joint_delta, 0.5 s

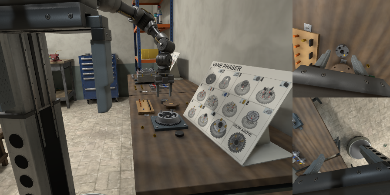R joints 121 73 -133 130 -75 -1 -131, 350 -451 296, 0 0 -100, -100 -9 0, 110. L joints 66 61 -111 96 -49 -16 50, 386 460 56, -1 1 -100, 95 31 -1, 66. Torso joints 888. Base. Camera 493 -627 352, -19 94 -27, 98 19 -3

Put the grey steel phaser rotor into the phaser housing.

R500500500500500500501500 L488497500485520504482500 B500500500
